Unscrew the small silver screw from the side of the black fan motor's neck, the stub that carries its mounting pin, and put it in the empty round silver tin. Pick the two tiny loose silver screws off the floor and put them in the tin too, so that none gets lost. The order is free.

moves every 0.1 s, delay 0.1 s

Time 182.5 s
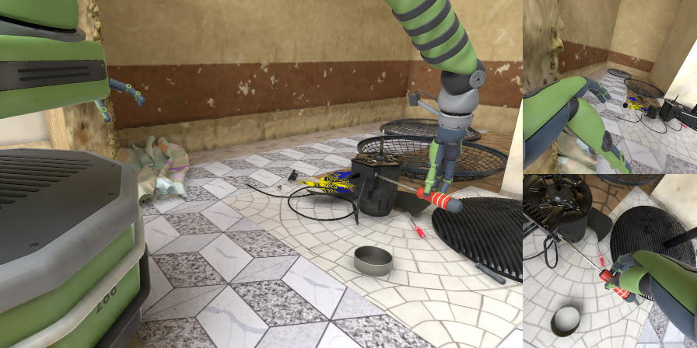C519 R597571431461588472565548560019t521568640i523603643m506600645e533453401 L407535501575564484461524411118t515527641i523390644m506390644e315423483

hold
hold
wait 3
R499498501501500499500
R498499501502500498500
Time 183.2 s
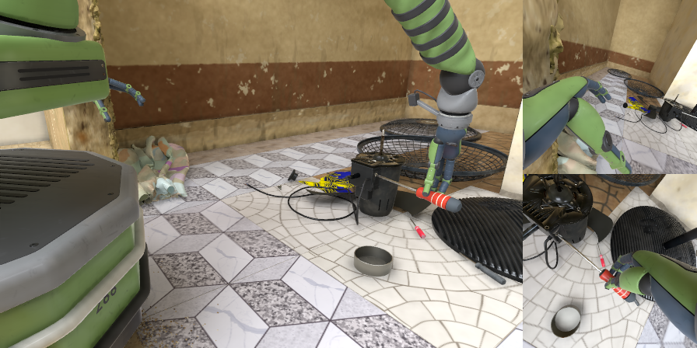C519 R596571431461588472565548560019t521568640i523603643m506600645e533453401 L408535501575564484461524411118t515527641i523390644m506390644e315423483

R497500500503500495500
R496501499505500492500
R495502498509500486500
R493504496512500481500
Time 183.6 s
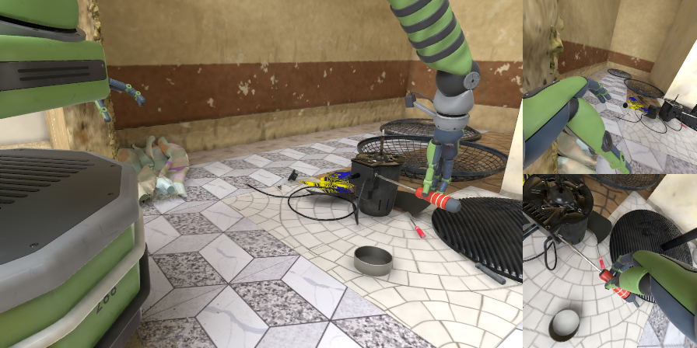C519 R596572432466591475567542561019t521568640i523603643m506600645e533450401 L408535501575564484461524411118t515527641i523390644m506390644e315423483

R491507495516500476500
R490509494518500472500
R491510495519500469500e517506413
R493510497520500467500e514530407
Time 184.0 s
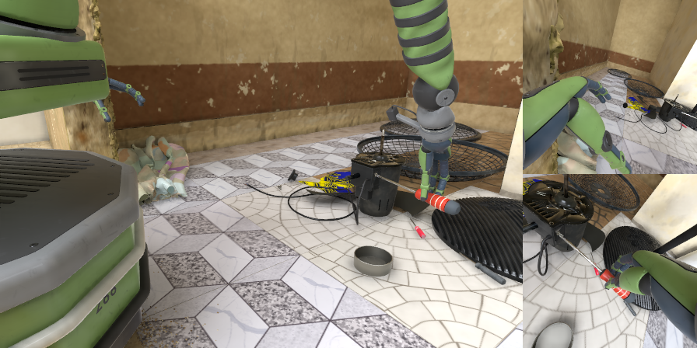C519 R595576431489599490574515566019t521568640i523603643m506600645e537440389 L408535501575564484461524411118t515527641i523390644m506390644e315423483

R496509499521500466500e507548411 Le501499500
R497510500523500466500e500565418
R499510500524500466500e493574432
R499512501524500466500e486581446
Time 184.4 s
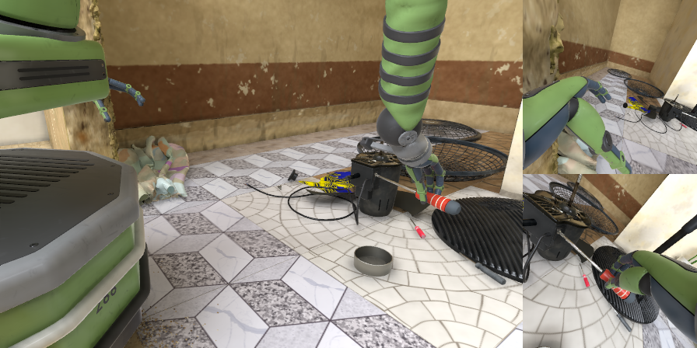C519 R595580431524597510572476565019t521568640i523603643m506600645e540451363 L408535501575564484461524411118t515527641i523390644m506390644e315423483

R500513501523500466500
R501515502523500466500
R502515502522499466500
R502516503522499467500
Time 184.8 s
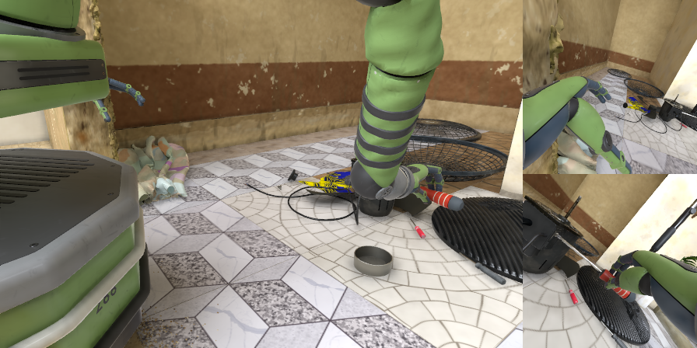C519 R598583433555578530557438554019t521567640i524602643m506600645e536474349 L408535501575564484461524411118t515527641i523390644m506390644e315423483

R502515503520499468500
R503515504519499471500
R503512504517500474500
R502509504514500478500
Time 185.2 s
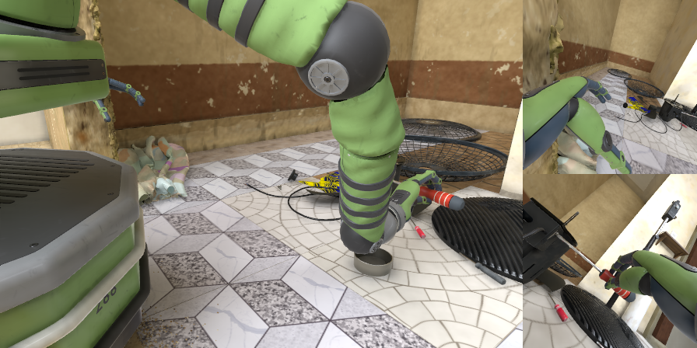C519 R601586434576548544532414539019t521568640i524603643m506600645e526498354 L408535501575564484461524411118t515527641i523390644m506390644e315423483

R501505502509500484500
R500501501504500492500
R498497500498500502500
R497494499493500511500
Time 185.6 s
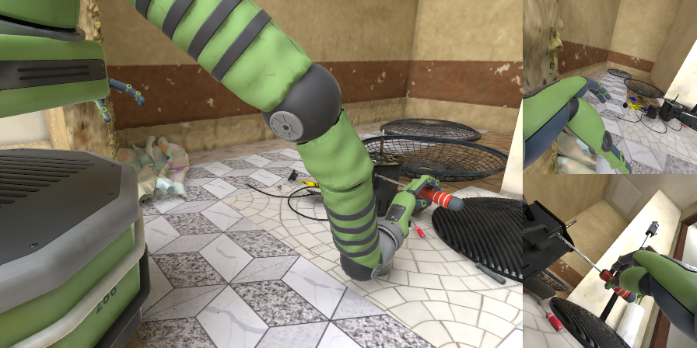C519 R602587435582531548518406530019t521568640i523603643m506600645e517513364 L408535501575564484461524411118t515527641i523390644m506390644e315423483

R497493497492500512500
R498494496494500509500
R499497495
R501498495498499502500
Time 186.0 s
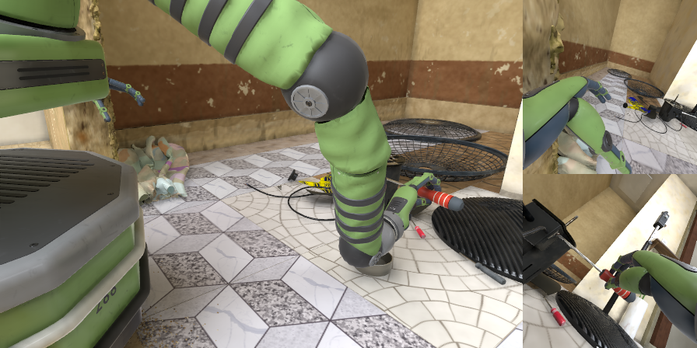C519 R601586434578543545528411536019t521568640i523603643m506600645e523505358 L407535501575564484461524411118t515527641i523390644m506390644e315423483

R502497495498499503500
R501496496497500505500
R499491496492500513500e516467478
R497487496485500523500
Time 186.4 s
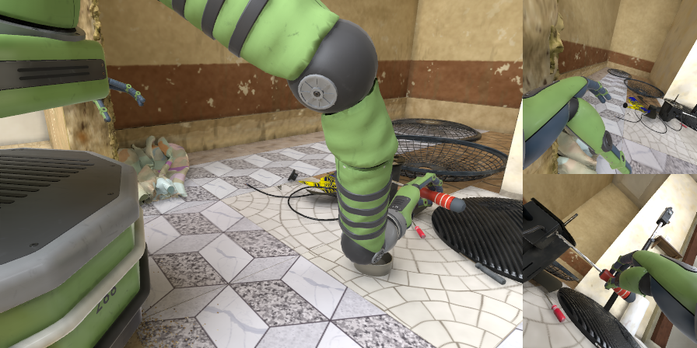C519 R601586433577546545530413538019t521568640i523603643m506600645e524502356 L408535501575564484461524411118t515527641i523390644m506390644e315423483

R496480496478500534500
R494477496473500542500
R493475498471499545500
R493474499471499547500
